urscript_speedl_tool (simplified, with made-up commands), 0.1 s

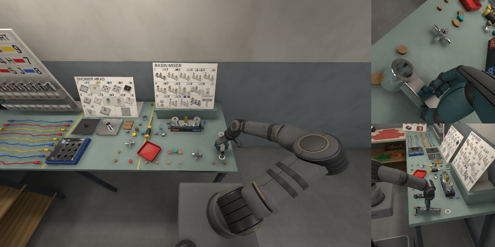R 232 694 378, 33 94 -11, -92 34 19, 22, tips 13 22 104, 20 57 104, 5 57 104. Base. Head 0 50. Camera 1526, 0 77 64, 100 0 0

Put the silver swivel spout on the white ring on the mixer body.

speedl(in_tool([0.000, 0.000, 0.000, 0.00, 0.00, 0.00]), a=5)
rq_move(232)
set_thumb([0.000, 0.000, 0.000])
set_index([0.000, 0.000, 0.000])
set_middle([0.000, 0.000, 0.000])
set_base([0.000, 0.000, 0.00])
set_head([0.00, 0.00])
